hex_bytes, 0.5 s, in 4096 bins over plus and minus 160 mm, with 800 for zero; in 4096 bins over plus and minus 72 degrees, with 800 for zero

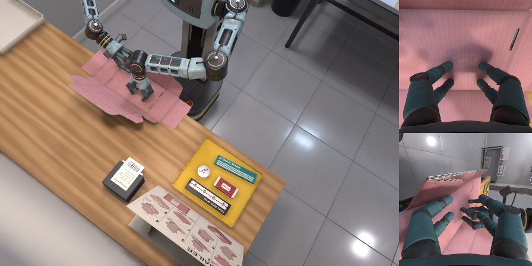R -198 1157 807, 75 43 -50, 36 -90 -24, 44, tips 18 -30 131, 19 30 131, -19 30 131, -19 -30 131. L -154 1195 685, -5 100 -8, 84 0 -55, 45, tips 18 31 131, 19 -30 131, -19 -30 131, -19 30 131. Base. Camera 1215, 9 92 38, 99 -10 0

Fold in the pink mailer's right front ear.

7B57E576A81280480898180C7F87FF80080080080080080080080080080080080080080080098C800800800800800800800800800800800800800800800
